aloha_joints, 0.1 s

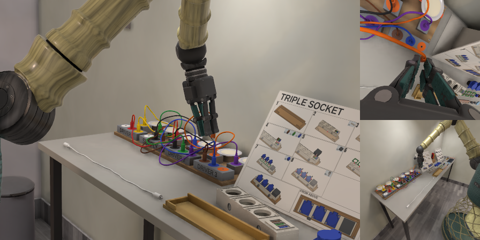R joints 153 33 5 111 -61 -60 56, 652 -458 998, -6 -29 -96, -42 -86 29, 12. Torso joints 597. Camera -927 -932 1422, 92 32 -24, 34 -94 4
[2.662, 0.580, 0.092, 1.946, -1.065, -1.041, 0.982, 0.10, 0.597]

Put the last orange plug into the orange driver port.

[2.683, 0.599, 0.029, 2.005, -1.200, -0.858, 1.144, 0.00, 0.598]
